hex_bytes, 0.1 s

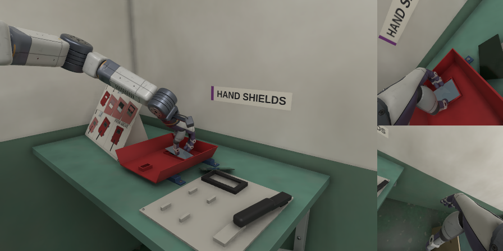R 233 13 182, 0 100 0, 89 0 45, 96, tips 15 -12 123, 21 106 124, 4 106 125, -13 107 122, -28 104 102. L -27 325 833, -15 98 17, -68 2 -73, 34, tips 15 -23 124, 23 -72 125, 6 -74 125, -10 -42 58, -22 -41 53. Base. Camera 363, 0 27 96, 100 1 0

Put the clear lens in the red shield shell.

80080080080080080000080080080080080080080080080080080080080080080080080080080080080066480280F7FE8007F3805800800800800800800803800815800800800
